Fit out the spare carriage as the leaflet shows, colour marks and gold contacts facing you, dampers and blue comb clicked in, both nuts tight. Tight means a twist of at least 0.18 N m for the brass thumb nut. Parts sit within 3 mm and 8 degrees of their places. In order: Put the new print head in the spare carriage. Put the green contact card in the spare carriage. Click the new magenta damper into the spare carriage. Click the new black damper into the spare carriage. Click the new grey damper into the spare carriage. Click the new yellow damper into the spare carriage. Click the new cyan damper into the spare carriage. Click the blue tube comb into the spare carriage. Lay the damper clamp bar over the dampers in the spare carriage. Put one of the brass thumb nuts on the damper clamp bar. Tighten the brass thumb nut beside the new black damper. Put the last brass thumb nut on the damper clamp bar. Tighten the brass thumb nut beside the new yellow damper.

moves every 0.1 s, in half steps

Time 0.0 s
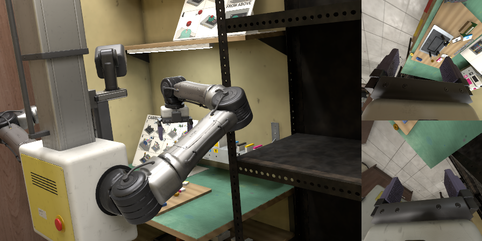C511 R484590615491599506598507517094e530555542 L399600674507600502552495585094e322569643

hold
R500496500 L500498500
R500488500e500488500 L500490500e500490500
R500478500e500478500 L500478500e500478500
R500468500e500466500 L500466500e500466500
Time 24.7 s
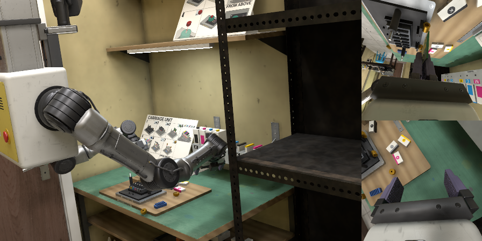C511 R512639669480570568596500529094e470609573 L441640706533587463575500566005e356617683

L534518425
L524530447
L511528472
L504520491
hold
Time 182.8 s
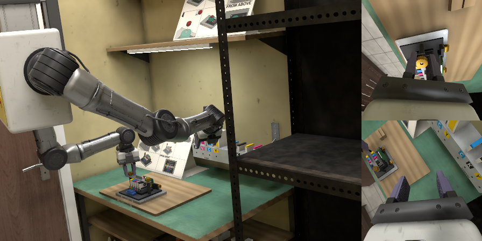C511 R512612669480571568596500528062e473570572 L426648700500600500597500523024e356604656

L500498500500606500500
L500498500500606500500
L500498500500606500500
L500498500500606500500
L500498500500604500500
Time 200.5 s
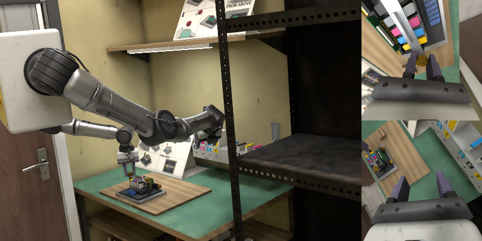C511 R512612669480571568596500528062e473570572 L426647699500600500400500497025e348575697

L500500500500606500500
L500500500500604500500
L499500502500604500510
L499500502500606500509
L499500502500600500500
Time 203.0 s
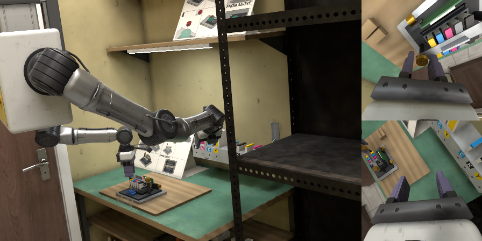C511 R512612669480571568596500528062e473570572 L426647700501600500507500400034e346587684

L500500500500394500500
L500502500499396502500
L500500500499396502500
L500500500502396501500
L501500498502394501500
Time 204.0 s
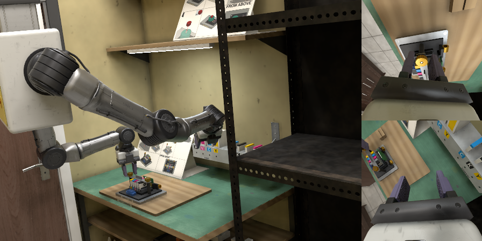C511 R512612669480571567596500528062e473570572 L426647700501600499589500545034e357604655

L500500500502396501500
L503500499500396500500
L501500498500394500500
L500500500499396502484
L502500501501396503500e554502453
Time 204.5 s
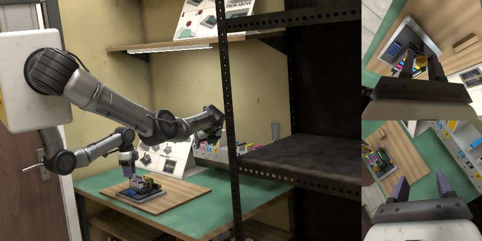C511 R512612668480571567596500528062e473570572 L425647699500600499512501599034e370608640

L502500501502404501500
L500500500502438501500
L500500500500478500500
hold
hold
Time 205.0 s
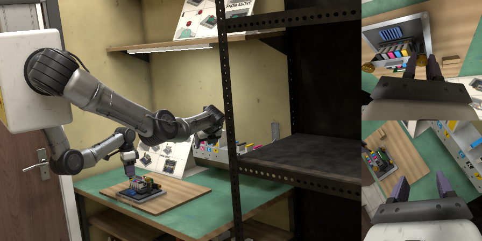C511 R512612668480571567596500528062e473570572 L426647699500600500466500594024e377607634

hold
L500500500500500500490
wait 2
L500500500500546500500
L500500500500590500500e448502544
L500500500500606500500
L500500500500608500500
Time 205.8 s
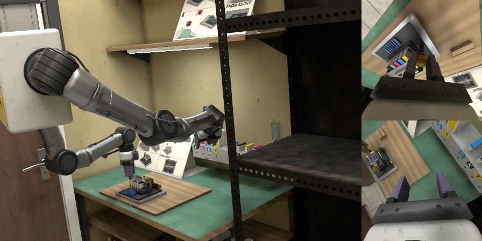C511 R512612669480571568596500528062e473570572 L426647699500600500517500598024e369607641

L500500500500608500500
L500500500500610500500e447486563
L500500500500608500500
L500500500500608500500
L500500500500610500500
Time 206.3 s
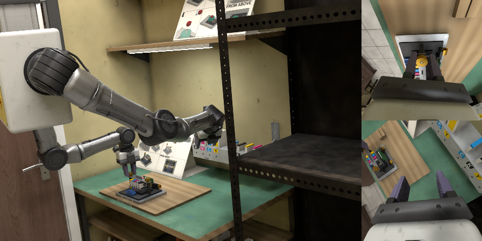C511 R512612669480571568596500528062e473570572 L426647699500600500592500539024e356604656

L500500500500612500500
L500498500498610499490
L500498500498608499490
L499498502500610500490
L499498502500602500500
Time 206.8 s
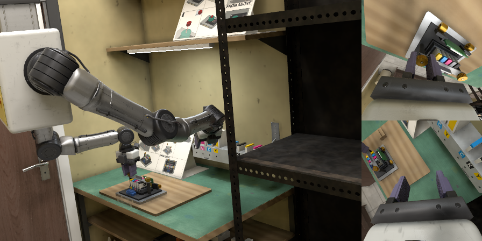C511 R512612668480571568596500528062e473570572 L426647699500600500587500451025e349596672

L499498502500564500500
hold
L499500502500504500500
hold
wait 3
L499498502500544500500
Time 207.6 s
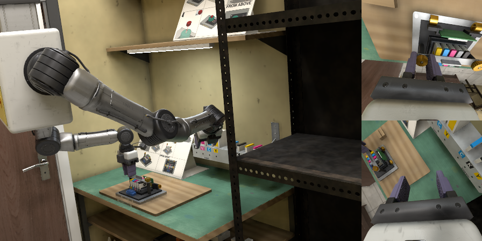C511 R512612668480571567596500528062e473570572 L426647699500600500562500422025e348593676

L499498502500588500500
L499500502500604500500
L499500502500600500500
L499500502500564500500
L500498500502524501500
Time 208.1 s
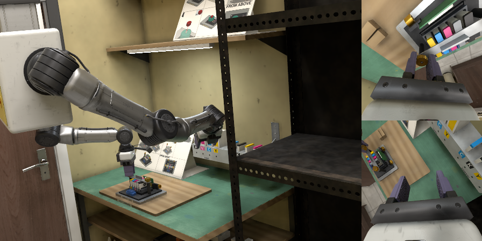C511 R512612668480571568596500528062e473570572 L426647699500600499493499400025e346586685

hold
hold
L500498500500528500500
L500498500500554500500
L502500501500564500500
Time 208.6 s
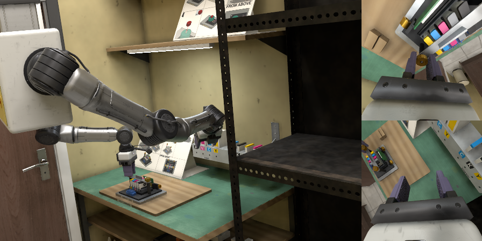C511 R512612669480571568596500528062e473570572 L425647699500600500471500404025e347584687

L500500500500560500500
L500500500500538500500
hold
hold
L500500500500500500510
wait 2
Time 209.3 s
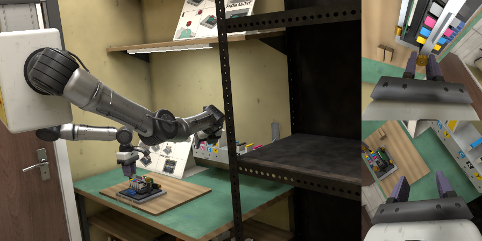C511 R512612669480571568596500528062e473570572 L426647699500600500445500417024e347582690

hold
hold
hold
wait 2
L500500500500500500481
hold
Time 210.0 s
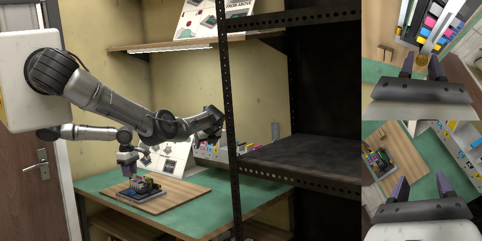C511 R512612669480571568596500528062e473570572 L426647699500600500445500417034e347582690

hold
hold
hold
hold
L500500500500504500500
L500500500500512500500
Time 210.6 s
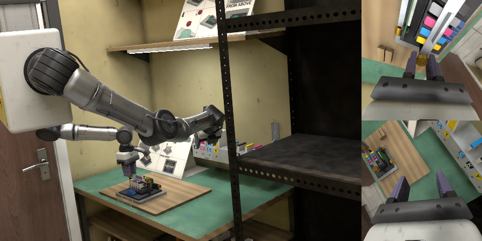C511 R512612669480571568596500528062e473570572 L426647699500600500443500418024e347582690

L500500500500518500500
L500500500500520500500
L500500500498518499500
L500500500500498500500
hold
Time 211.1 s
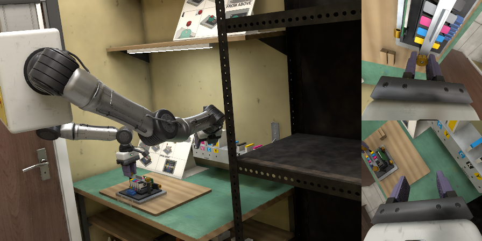C511 R512612668480571568596500528062e473570572 L426647699500600500437500422024e347581691

hold
hold
hold
L500500500500498500510
hold
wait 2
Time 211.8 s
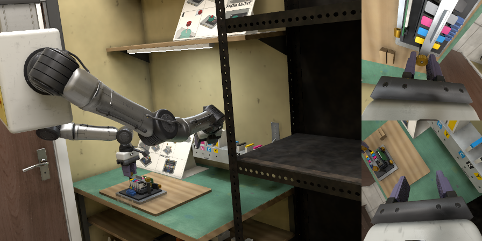C511 R512612668480571568596500528062e473570572 L426647699500600500438500422026e347581691

hold
hold
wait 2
R500500500500500500518 L500492500
L499482502500500500540
L499468513505500498540
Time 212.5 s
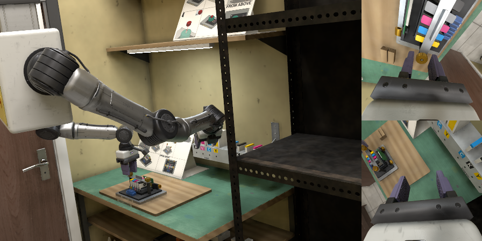C511 R512612668480571568596500528065e473570572 L426645700500600501438501421034e347580691

L500456526509500493540
L499450549517500490540
L498452570525500486540
L497462587529500482533
L496474595532500480500
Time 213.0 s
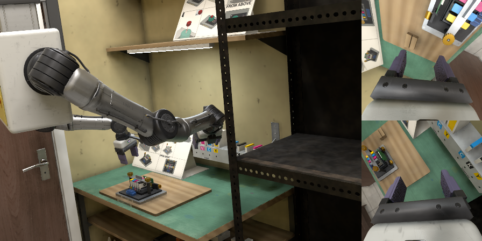C511 R512612669480571568596500528080e473570572 L425634714511598518439521423065e341573697

L495480593529500482500
L496486585526500484500
L498492564517500490500
L497496540511500494500
L500498517
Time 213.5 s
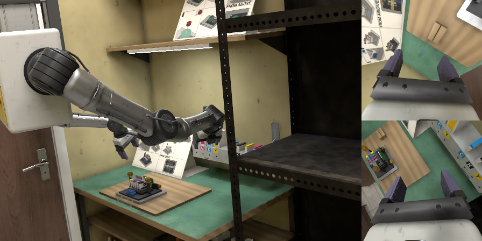C511 R512612669480571568596500528080e473570572 L424630734522590537443543430080e337568699

hold
hold
hold
hold
hold
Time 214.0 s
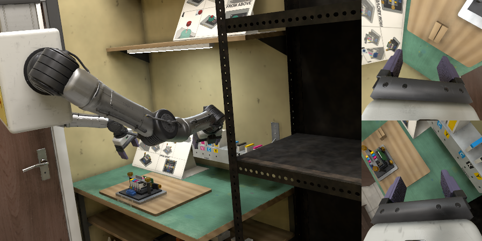C511 R512612668480571568596500528080e473570572 L424630734522590537443543430080e337568699

hold
hold
hold
hold
hold
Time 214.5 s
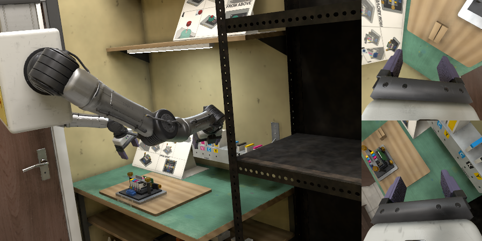C511 R512612668480571568596500528080e473570572 L424631734522590537443543430080e337568699

done
